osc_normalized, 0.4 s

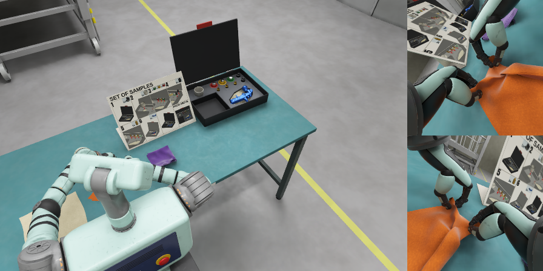R 519 -96 12, 21 27 -94, 90 -42 9, 0, tips 13 37 101, 17 47 104, 4 47 102. L 567 -40 10, -4 -1 -100, -49 87 1, 2, tips 14 -37 100, 17 -50 103, 4 -53 103. Base. Camera -386 -19 1180, 57 -34 -75, -51 -86 0

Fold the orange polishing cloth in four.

[0.000, 0.000, 0.000, 0.000, 0.000, 0.000, 1.00, 0.000, 0.000, 0.000, 0.000, 0.000, 0.000, 0.000, 0.000, 0.000, -0.006, 0.025, 0.004, 0.000, 0.000, 0.000, 0.99, 0.000, -0.015, -0.003, 0.003, 0.014, -0.003, 0.000, 0.013, 0.002, 0.000, 0.000, 0.000]
